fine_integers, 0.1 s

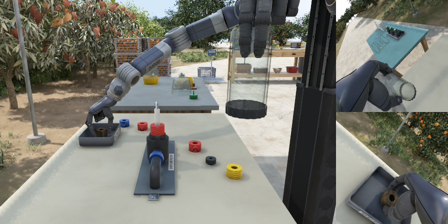R 657 -269 30, -1 0 -100, 97 -26 -1, 36, tips 15 20 125, 24 70 125, 6 71 125, -10 43 56, -22 42 51. L 481 379 356, 0 0 -100, -55 -84 0, 50, tips 16 -14 124, 24 -78 125, 7 -78 125, -10 -43 56, -22 -41 51. Base. Camera 718 706 369, -31 -91 -27, -95 32 -1
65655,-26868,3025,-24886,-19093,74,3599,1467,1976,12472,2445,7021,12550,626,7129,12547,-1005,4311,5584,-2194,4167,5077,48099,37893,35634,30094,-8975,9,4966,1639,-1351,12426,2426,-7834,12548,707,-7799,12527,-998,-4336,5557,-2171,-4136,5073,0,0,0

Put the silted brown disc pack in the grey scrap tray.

65646,-26844,2590,-24896,-19104,48,3979,1471,1731,12466,2440,7265,12543,625,7381,12538,-998,4269,5587,-2132,4105,5124,48081,37888,35703,30088,-8972,18,3461,2036,-6349,10526,2089,-5038,11838,610,-5197,11625,-1030,-4279,5563,-2129,-4136,5073,1,6,6
